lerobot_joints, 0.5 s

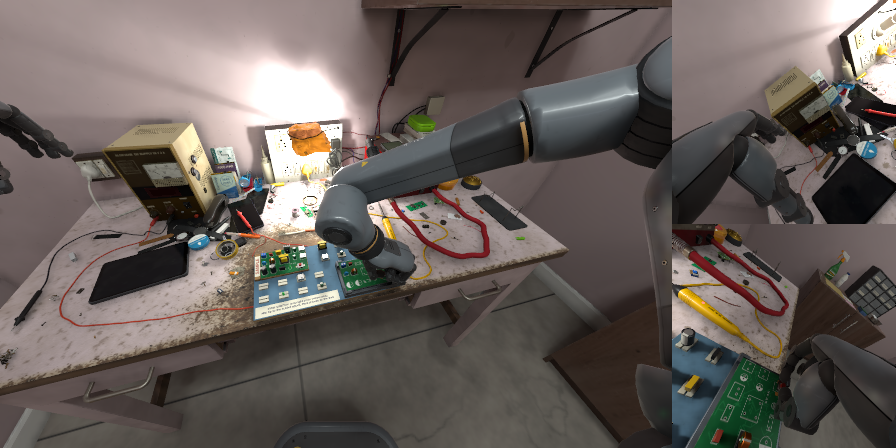R joints 118 47 -112 111 -78 93 -19, 414 -110 46, 0 1 -100, 8 -100 -1, 0, tips 17 35 108, 25 57 109, 6 44 63, -14 42 56. L joints -15 93 49 109 87 -88 28, 468 499 284, -1 0 -100, -98 -20 1, 96, tips 17 13 122, 29 -106 123, 6 -107 125, -18 -107 121. Torso joints 465. Base. Head 0 43. Camera 133 0 465, 73 0 -68, 0 -100 0
{"right_j1.pos": 117.5, "right_j2.pos": 46.8, "right_j3.pos": -112.1, "right_j4.pos": 110.8, "right_j5.pos": -78.0, "right_j6.pos": 93.0, "right_j7.pos": -19.3, "right_grip.pos": 0, "right_thumb_x.pos": 16.8, "right_thumb_y.pos": 34.5, "right_thumb_z.pos": 107.5, "right_index_x.pos": 24.8, "right_index_y.pos": 56.7, "right_index_z.pos": 108.8, "right_middle_x.pos": 5.6, "right_middle_y.pos": 44.3, "right_middle_z.pos": 63.2, "right_ring_x.pos": -13.5, "right_ring_y.pos": 42.3, "right_ring_z.pos": 56.4, "left_j1.pos": -15.5, "left_j2.pos": 92.9, "left_j3.pos": 48.5, "left_j4.pos": 108.9, "left_j5.pos": 87.4, "left_j6.pos": -88.2, "left_j7.pos": 27.5, "left_grip.pos": 100, "left_thumb_x.pos": 16.9, "left_thumb_y.pos": 12.7, "left_thumb_z.pos": 121.9, "left_index_x.pos": 29.1, "left_index_y.pos": -106.0, "left_index_z.pos": 123.5, "left_middle_x.pos": 5.6, "left_middle_y.pos": -106.9, "left_middle_z.pos": 124.6, "left_ring_x.pos": -18.0, "left_ring_y.pos": -107.0, "left_ring_z.pos": 121.0, "t1.pos": 464.9, "forward.pos": 0.0, "left.pos": 0.0, "turn_left.pos": 0.0, "pan.pos": 0.0, "tilt.pos": 43.0}

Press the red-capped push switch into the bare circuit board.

{"right_j1.pos": 117.4, "right_j2.pos": 46.7, "right_j3.pos": -112.5, "right_j4.pos": 110.8, "right_j5.pos": -78.3, "right_j6.pos": 92.9, "right_j7.pos": -19.3, "right_grip.pos": 0, "right_thumb_x.pos": 18.5, "right_thumb_y.pos": 41.0, "right_thumb_z.pos": 104.8, "right_index_x.pos": 24.4, "right_index_y.pos": 51.5, "right_index_z.pos": 105.9, "right_middle_x.pos": 5.6, "right_middle_y.pos": 45.3, "right_middle_z.pos": 63.2, "right_ring_x.pos": -13.5, "right_ring_y.pos": 43.3, "right_ring_z.pos": 56.4, "left_j1.pos": -15.5, "left_j2.pos": 93.0, "left_j3.pos": 48.6, "left_j4.pos": 108.8, "left_j5.pos": 87.4, "left_j6.pos": -88.2, "left_j7.pos": 27.5, "left_grip.pos": 100, "left_thumb_x.pos": 16.9, "left_thumb_y.pos": 12.7, "left_thumb_z.pos": 121.9, "left_index_x.pos": 29.1, "left_index_y.pos": -106.0, "left_index_z.pos": 123.5, "left_middle_x.pos": 5.6, "left_middle_y.pos": -106.9, "left_middle_z.pos": 124.6, "left_ring_x.pos": -18.0, "left_ring_y.pos": -107.0, "left_ring_z.pos": 121.0, "t1.pos": 464.3, "forward.pos": 0.1, "left.pos": 0.0, "turn_left.pos": 0.0, "pan.pos": 0.0, "tilt.pos": 43.0}
